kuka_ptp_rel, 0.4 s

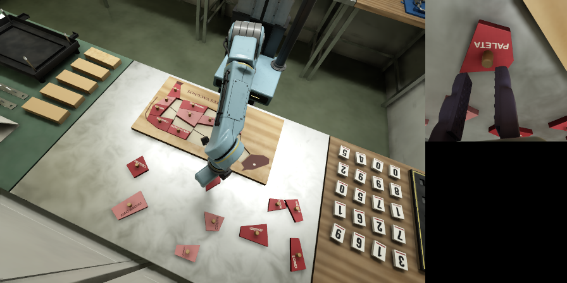R joints -6 54 8 58 -29 80 -73, 718 105 54, 0 1 -100, -89 46 0, 25. Torso joints 415. Base. Camera 960 121 697, -48 -10 -87, -38 92 10

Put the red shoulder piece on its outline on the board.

PTP_REL {A1 0.34, A2 0.22, A3 0.12, A4 1.21, A5 0.44, A6 -1.75, A7 0.56}
